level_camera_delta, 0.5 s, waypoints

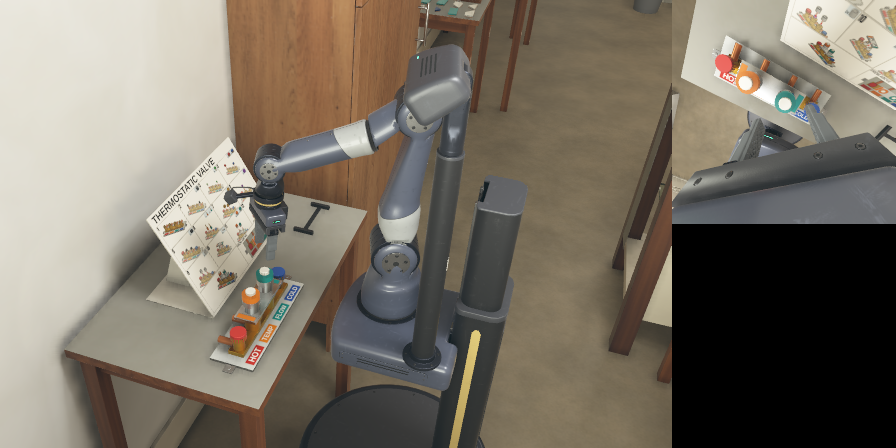R -141 1014 1288, -9 100 -4, -43 0 90, 60. Base. Camera 1218, 2 59 81, 100 -3 0

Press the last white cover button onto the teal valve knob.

R501486500505500490500 B500500500
